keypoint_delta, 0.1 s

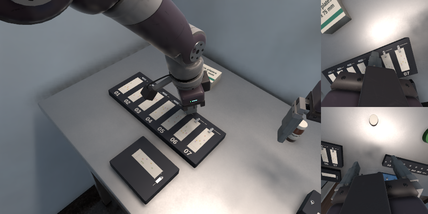R 293 350 230, 0 100 0, 94 0 -34, 94. L 92 439 383, 21 96 16, 20 12 -97, 0. Camera 476, 3 75 66, 100 -3 0

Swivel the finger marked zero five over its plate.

R500500500500500500500500500 L493500503500501496498500504
